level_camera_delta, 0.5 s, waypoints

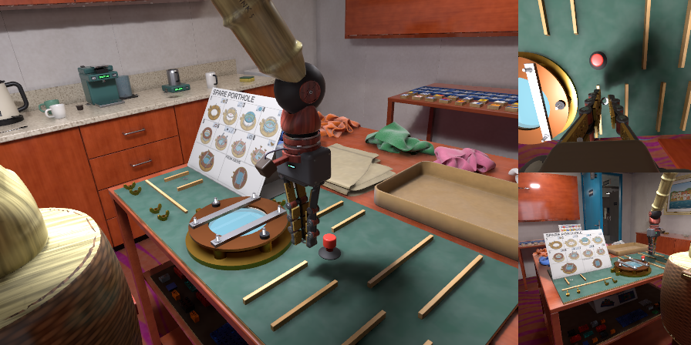R 60 383 570, 1 100 0, 61 -1 -79, 14. Base. Camera 487, -3 40 92, 100 8 0

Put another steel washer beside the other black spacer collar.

R425495570500500501497 B500500500
